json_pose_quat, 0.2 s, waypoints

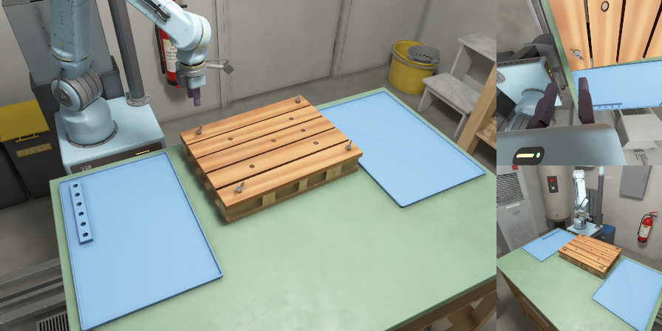R 353 286 195, 0 0 -100, 100 8 0, 34. Base. Camera 1233 39 821, -66 30 -69, 41 91 0
{"arm": {"position": [0.353, 0.286, 0.195], "rotation": [0.002, 0.676, 0.736, -0.001], "gripper": 0.034}, "base": [0.000, 0.000, 0.000]}

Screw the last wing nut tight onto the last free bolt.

{"arm": {"position": [0.337, 0.285, 0.214], "rotation": [0.002, 0.620, 0.785, -0.001], "gripper": 0.038}}
